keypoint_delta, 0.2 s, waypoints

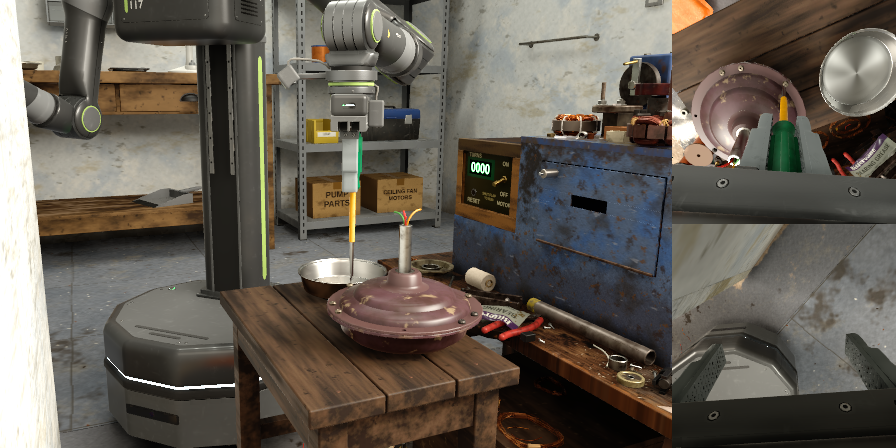R -678 154 1128, 0 100 0, -93 0 37, 110. L 21 118 841, 0 100 0, 8 0 100, 20. Camera 778, 0 21 98, 100 0 0

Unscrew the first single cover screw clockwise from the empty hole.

R500500500500500500500500500 L497500500511500477494500523
